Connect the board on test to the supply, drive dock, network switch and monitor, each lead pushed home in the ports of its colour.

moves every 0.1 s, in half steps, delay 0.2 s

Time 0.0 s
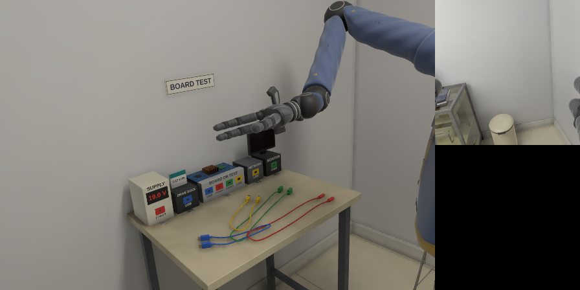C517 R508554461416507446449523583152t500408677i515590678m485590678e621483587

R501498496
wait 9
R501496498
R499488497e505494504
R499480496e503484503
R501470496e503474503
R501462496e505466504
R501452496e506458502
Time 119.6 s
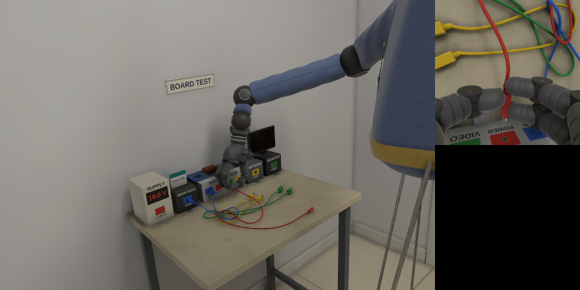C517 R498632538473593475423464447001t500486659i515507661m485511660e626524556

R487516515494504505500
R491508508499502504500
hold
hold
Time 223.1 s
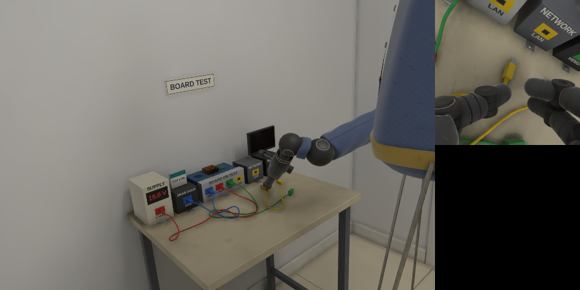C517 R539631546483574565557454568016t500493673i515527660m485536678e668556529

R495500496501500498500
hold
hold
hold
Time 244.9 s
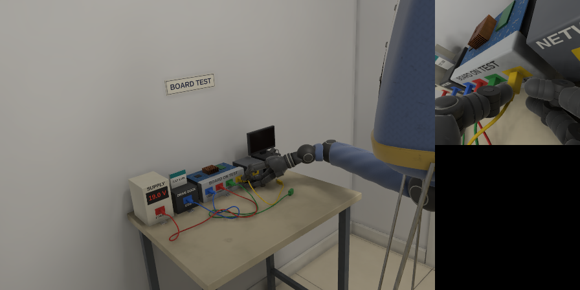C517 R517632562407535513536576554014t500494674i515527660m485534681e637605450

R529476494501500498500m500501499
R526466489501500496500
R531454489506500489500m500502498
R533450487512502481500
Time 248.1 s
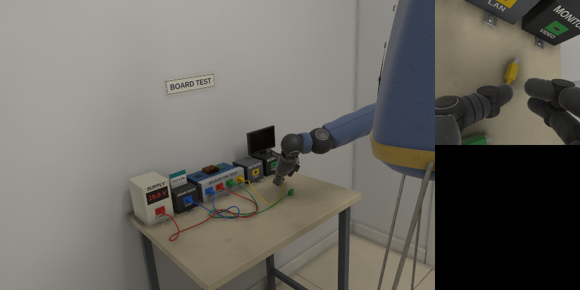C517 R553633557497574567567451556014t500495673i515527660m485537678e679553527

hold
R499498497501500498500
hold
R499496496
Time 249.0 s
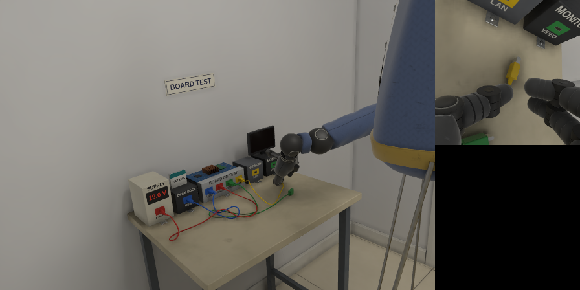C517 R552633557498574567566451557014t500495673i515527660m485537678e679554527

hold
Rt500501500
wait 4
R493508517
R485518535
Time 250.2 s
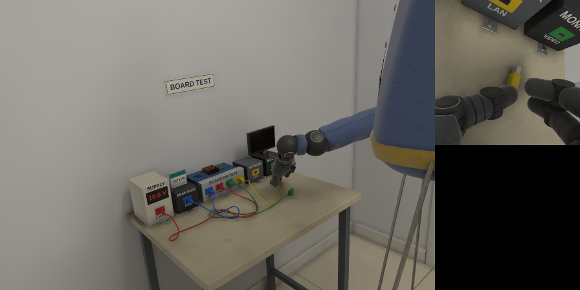C517 R550638564499575567567451556009t500501670i515527660m485537678e676560522

R501512498
R501508498
hold
hold
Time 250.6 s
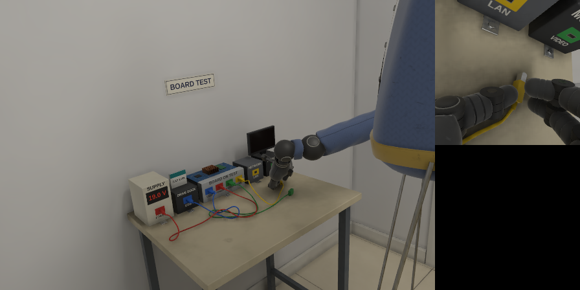C517 R549642566499574567567451556009t500501670i515527660m485537678e675560522

hold
Rm500481500
hold
Rm500484499
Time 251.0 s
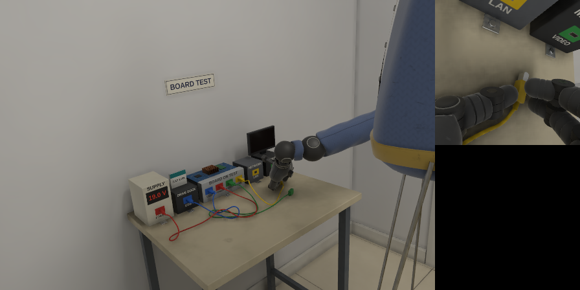C517 R549642566498574567567451556008t500501670i515527660m485536678e675560522

Rm500481497
Rm500478495
Rt500502499
hold
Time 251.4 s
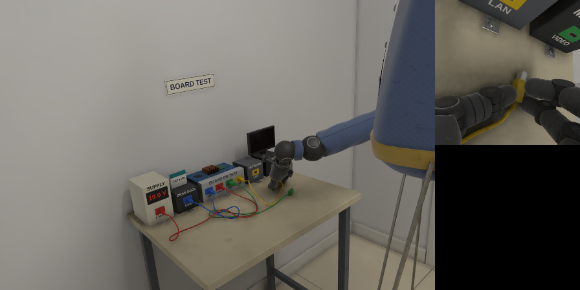C517 R549642566499574567567451556004t500499671i515527660m485524680e675560523

Rt500505499
hold
hold
R499492497
R499482497
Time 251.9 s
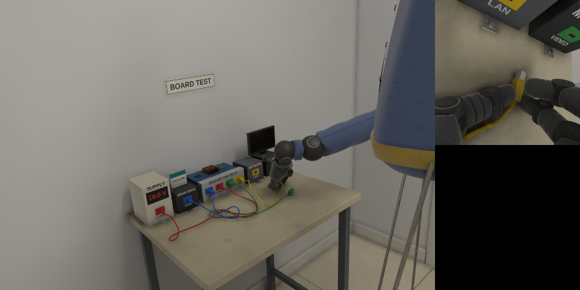C517 R549642566499574567566450556004t500499672i515527660m485523681e675560523

R499474497498498506500t500503497
R497470495495498509500t500506494
R497468495491498514500t500508492e538552420
R495470496490498518500t500511492
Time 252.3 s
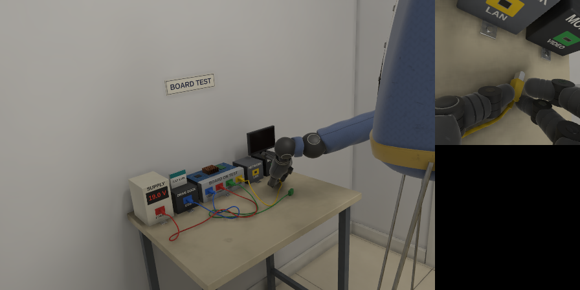C517 R548638566496576565567454558005t500496672i515527660m485521681e678563518

R494472500489496522500t500512494e526578376
R496478501488496524500e510586361
R497480501488498526500e493582362
R497480503488498526500e476572375
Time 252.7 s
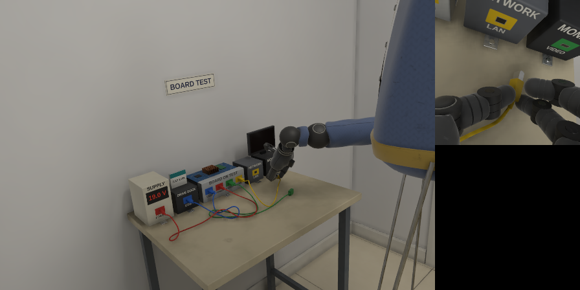C517 R547633566483580558572470563003t500498670i515527660m485522681e683579493

R499482504485496527500e463560392
R499486504483496533500e461544418
R497488503481496534500e460534439
R496488505477494539500e461526456
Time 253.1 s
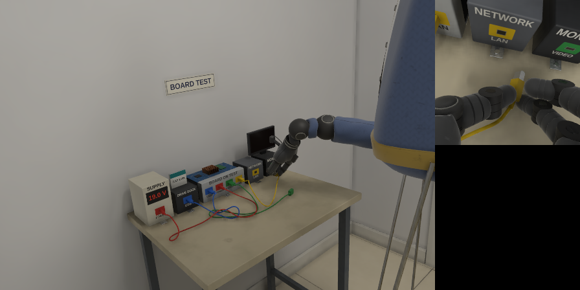C517 R546629566465580548574492567003t500499670i515527660m485522681e677592469

R494488505472492548500e472516475
R494488505469492553500e486508491
R492488504466492554500
R491488508469492553500
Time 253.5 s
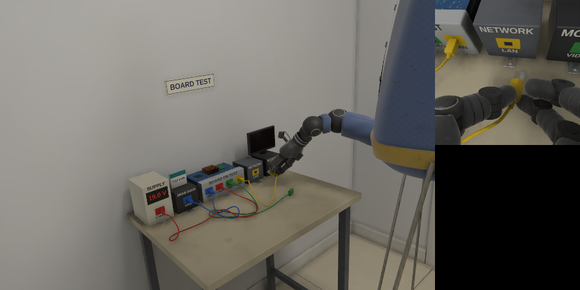C517 R544628567438572532568528568003t500499670i515527660m485522681e671596462

R491490508469492551500
R492494506472492550500
R492500506475494545500
R491506508480494538500
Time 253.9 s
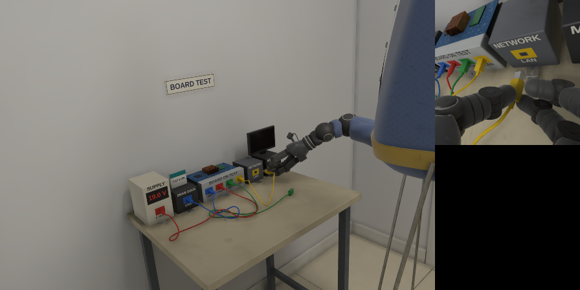C517 R542626569414550513547565560003t500499670i515527660m485522681e668597463

R491512510483496528500
R490518512487498521500
R488520513494498513500
R491516510498498508500
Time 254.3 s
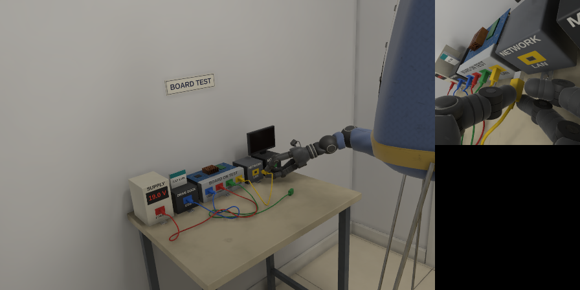C517 R540628571405530505529581552003t500499670i515527660m485522681e662598465

R494506505
hold
hold
hold
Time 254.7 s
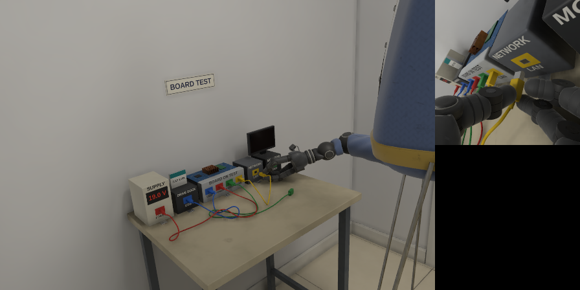C517 R538631572404527504525582551003t500499670i515527660m485522681e660598468

hold
hold
R503496499
R503496499
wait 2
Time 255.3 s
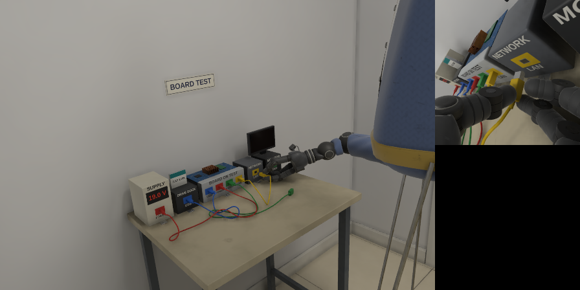C517 R539631572404527504526582551003t500499670i515527660m485522681e660598468

R494496505503500490500
R488494511506500481500
R486492512507500485500
R489496507
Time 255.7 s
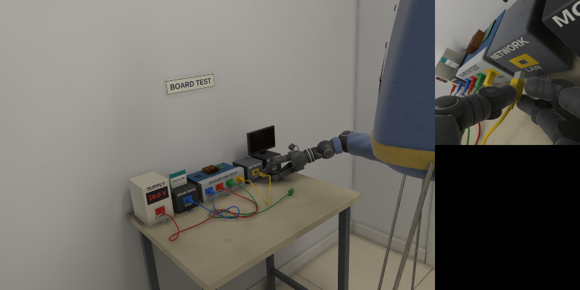C517 R537631574406535505532578553003t500499670i515527660m485522681e660597470

R494498506501500498500
R494496506
R494494505
R494496505
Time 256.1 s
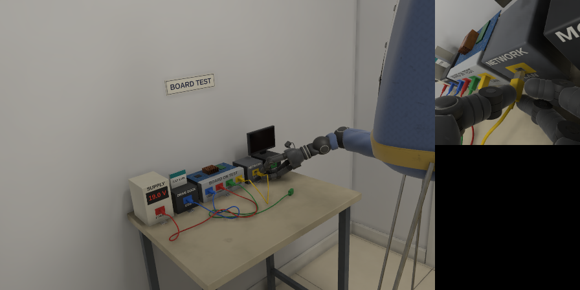C517 R536631576407536505533578554003t500499670i515527660m485522681e659596472

R496496505
R494496505
R494496506
R494496506
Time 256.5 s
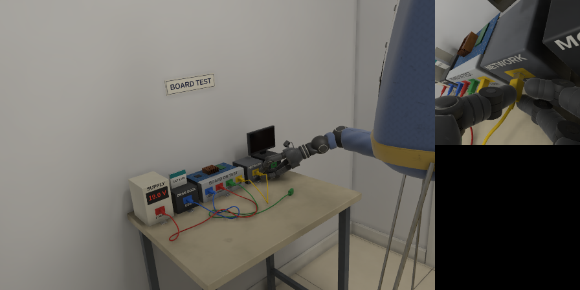C517 R535631577407536505533578554003t500499670i515527660m485522681e659596473

R494496505
hold
hold
R498496499
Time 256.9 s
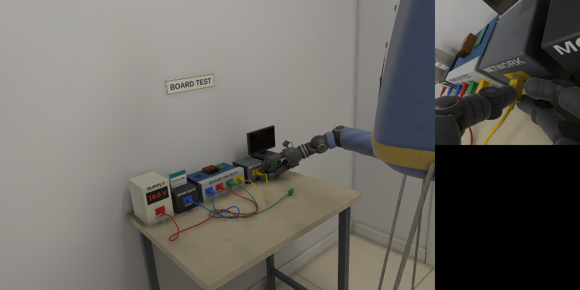C517 R534631578407536505533578554003t500499670i515527660m485522681e658596474

hold
R499496497
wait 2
Rt500499500m500519500
Rt500499500
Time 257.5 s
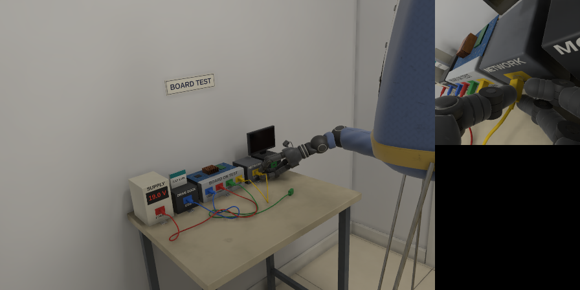C517 R534631578407536505533578554003t500499670i515527660m485522681e658596474

Rt500499500m500519499
R499498497m500508499
Rm500498500
Rm500494501
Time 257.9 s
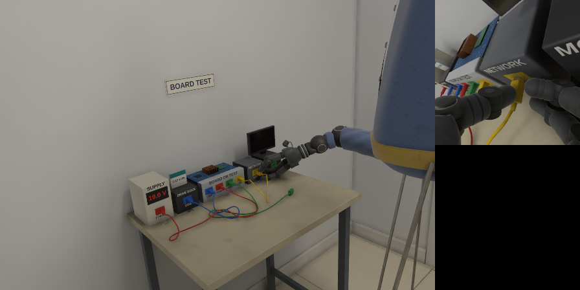C517 R534631578407536505533578554013t500499669i515527660m485542681e658596474

Rm500494501
hold
Rm500498500
hold
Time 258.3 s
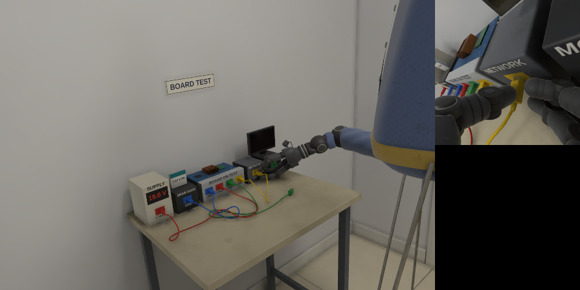C517 R534631578407536505533578554010t500499669i515527660m485535682e658596474

hold
R501496496
R504494493t500501500
R507496485
R506498481
R505500485m500500499
R500502494
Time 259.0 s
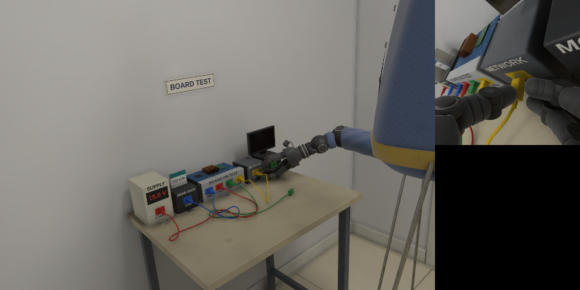C517 R535631576407536505533578554009t500499669i515527660m485535681e659596472

Rm500501498
hold
hold
Rm500480499
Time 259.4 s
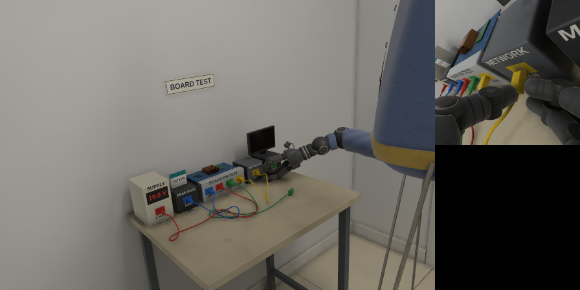C517 R535631575407536505533578554009t500500669i515527660m485535680e659597471

Rm500482500
Rm500481499
R501498498m500488498
Rm500484497
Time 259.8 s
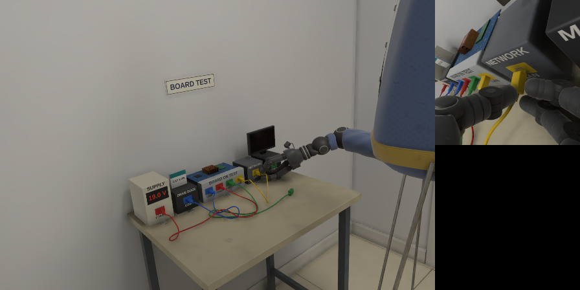C517 R535631575407536505533578554002t500500669i515527660m485520679e659597471

Rm500481495
hold
Rm500486495
R499496497t500504498
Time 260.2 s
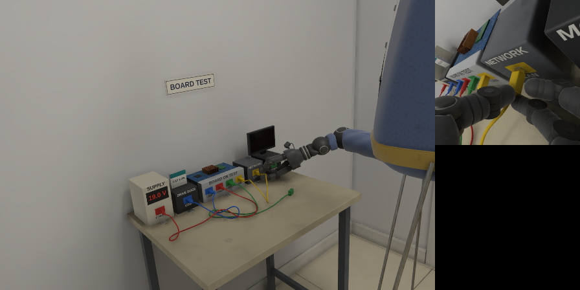C517 R535631575407536505533578554001t500496671i515527660m485514680e659597471

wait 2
R499500497
R498502499
R496502501
R492500504
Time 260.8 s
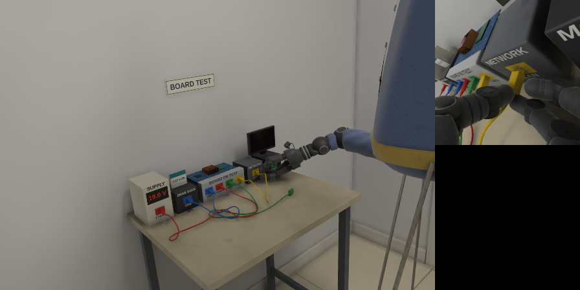C517 R535632575407536505533578554002t500496671i515527660m485513680e659597472

R489500507
R488500511
R486500512
R484500516
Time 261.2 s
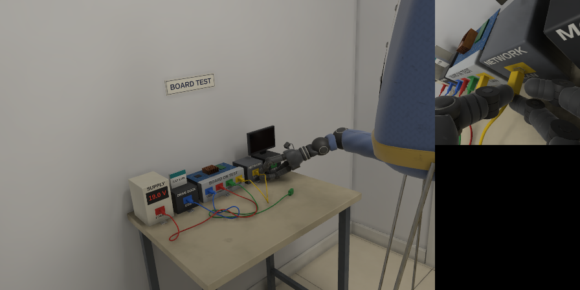C517 R535632575407536505533578554002t500495671i515527660m485513680e659596473

R483500514
R481500515
R481500515
hold
